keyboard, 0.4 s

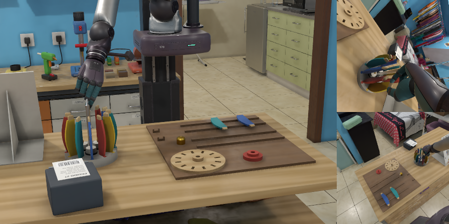R -253 412 1381, -35 94 -7, 17 -1 -98, 4, tips 15 32 124, 16 59 125, 6 44 65, -10 42 58, -22 41 53. Base. Camera 561, -1 30 95, 100 3 0

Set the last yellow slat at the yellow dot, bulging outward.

> a1 z7 thumb -1 -13 2 index -2 13 2
